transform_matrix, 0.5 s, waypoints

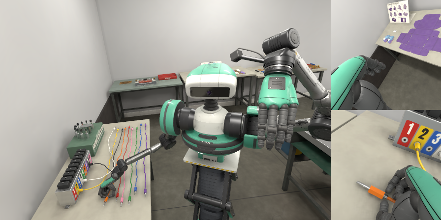R 271 -569 816, 32 14 -94, 43 -90 0, 7, tips 18 31 106, 18 63 108, 7 43 74, -10 40 66, -22 39 60. L 406 224 1500, 0 0 -100, -100 0 0, 96, tips 15 12 123, 21 -106 124, 4 -106 125, -13 -107 122, -28 -104 102. Base. Camera 887 200 1766, -81 -42 -40, -42 90 -9
right matrix: 0.847 0.428 0.315 0.271 0.403 -0.904 0.145 -0.569 0.347 0.005 -0.938 0.816; gripper: 0.007; thumb: 0.018 0.031 0.106; index: 0.018 0.063 0.108; middle: 0.007 0.043 0.074; ring: -0.010 0.040 0.066; little: -0.022 0.039 0.060
left matrix: 0.001 -1.000 -0.003 0.406 -1.000 -0.001 -0.001 0.224 0.001 0.003 -1.000 1.500; gripper: 0.096; thumb: 0.015 0.012 0.123; index: 0.021 -0.106 0.124; middle: 0.004 -0.106 0.125; ring: -0.013 -0.107 0.122; little: -0.028 -0.104 0.102
base: 0.000 0.000 0.000

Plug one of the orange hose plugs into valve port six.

right matrix: 0.848 0.427 0.313 0.271 0.401 -0.904 0.147 -0.569 0.345 0.001 -0.939 0.813; gripper: 0.000; thumb: 0.017 0.036 0.106; index: 0.018 0.058 0.108; middle: 0.007 0.043 0.075; little: -0.021 0.039 0.059
left matrix: 0.001 -1.000 -0.003 0.406 -1.000 -0.001 0.000 0.223 0.000 0.003 -1.000 1.500
